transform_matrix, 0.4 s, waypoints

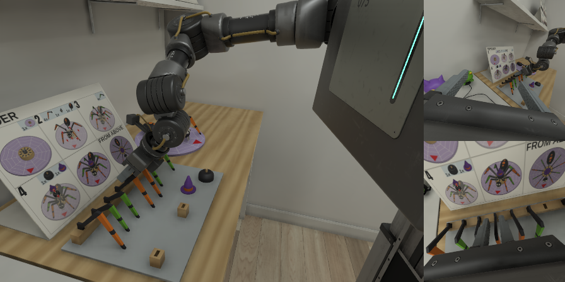R 569 -181 100, 64 -12 -76, -18 -98 0, 20. L 545 293 306, 51 -85 -15, -86 -51 -4, 110. Base. Camera 316 362 485, 5 -90 -44, -100 -8 5
right matrix: 0.746 -0.177 0.642 0.569 -0.133 -0.984 -0.116 -0.181 0.652 0.002 -0.758 0.100; gripper: 0.020
left matrix: 0.042 -0.857 0.514 0.545 -0.147 -0.514 -0.845 0.293 0.988 -0.040 -0.147 0.306; gripper: 0.110
base: 0.000 0.000 0.000

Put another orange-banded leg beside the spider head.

right matrix: 0.746 -0.175 0.643 0.568 -0.132 -0.985 -0.115 -0.181 0.653 0.001 -0.757 0.075
